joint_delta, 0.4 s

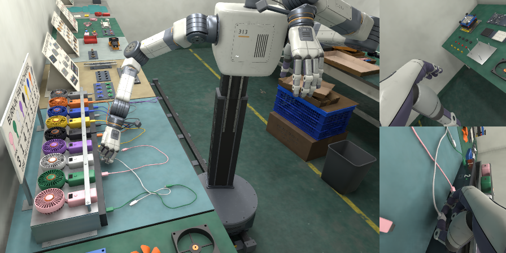R joints -45 51 19 98 31 -21 -16, 347 -599 17, 16 -53 -84, 95 32 -2, 4, tips 18 33 106, 19 59 108, 6 45 62, -10 43 56, -22 42 51. L joints 104 12 -74 81 66 -97 64, 607 -15 498, 0 0 -100, -100 0 0, 96, tips 15 12 123, 21 -106 124, 4 -106 125, -13 -107 122, -28 -104 102. Torso joints 792. Base. Camera 1285 -321 791, -84 6 -54, 4 100 5

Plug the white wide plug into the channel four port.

R499507497491507508499496t501516491i503484490m500499501r500499500l500500500 L500498500498500500500500 B500500500
